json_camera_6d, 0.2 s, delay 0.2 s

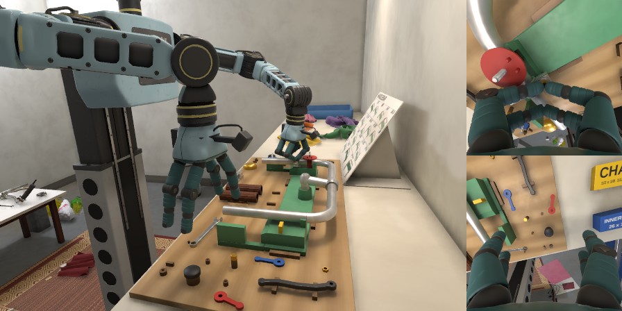R -47 80 476, 5 96 27, -54 25 -80, 112, tips 19 -66 131, 19 66 131, -19 66 131, -19 -66 131. L 198 21 986, -2 94 35, -77 21 -61, 0, tips 19 8 109, 19 -8 109, -19 -6 108, -19 6 108. Base. Camera 364, -6 -96 -26
{"right": {"position": [-0.047, 0.080, 0.476], "rotation": [0.840, 0.102, -0.534, -0.541, 0.253, -0.802], "gripper": 0.112, "thumb": [0.019, -0.066, 0.131], "index": [0.019, 0.066, 0.131], "middle": [-0.019, 0.066, 0.131], "ring": [-0.019, -0.066, 0.131]}, "left": {"position": [0.198, 0.021, 0.986], "rotation": [0.643, 0.279, -0.713, -0.765, 0.210, -0.609], "gripper": 0.000, "thumb": [0.019, 0.008, 0.109], "index": [0.019, -0.008, 0.109], "middle": [-0.019, -0.006, 0.108], "ring": [-0.019, 0.006, 0.108]}, "base": [0.000, 0.000, 0.000]}

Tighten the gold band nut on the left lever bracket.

{"right": {"position": [-0.046, 0.080, 0.475], "rotation": [0.840, 0.103, -0.533, -0.541, 0.253, -0.802], "gripper": 0.112, "thumb": [0.019, -0.066, 0.131], "index": [0.019, 0.066, 0.131], "middle": [-0.019, 0.066, 0.131], "ring": [-0.019, -0.066, 0.131]}, "left": {"position": [0.192, 0.024, 0.977], "rotation": [0.947, 0.135, -0.290, -0.317, 0.274, -0.908], "gripper": 0.007, "thumb": [0.019, 0.012, 0.109], "index": [0.019, -0.011, 0.109], "middle": [-0.019, -0.009, 0.108], "ring": [-0.019, 0.009, 0.108]}, "base": [0.000, 0.000, 0.000]}
